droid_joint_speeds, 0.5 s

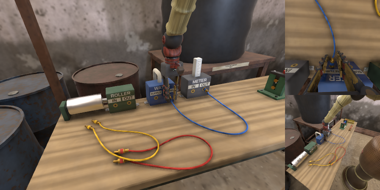R joints 2 53 27 61 0 38 -7, 730 -29 898, 0 0 -100, -8 100 0, 31. Torso joints 419. Base. Camera 133 233 1260, 87 -17 -47, -22 -97 -7

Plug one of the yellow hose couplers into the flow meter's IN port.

[-0.05, -0.23, 0.06, 0.19, 0.00, -0.03, 0.01, 0.77, 0.000, 0.000, 0.000, 0.000]
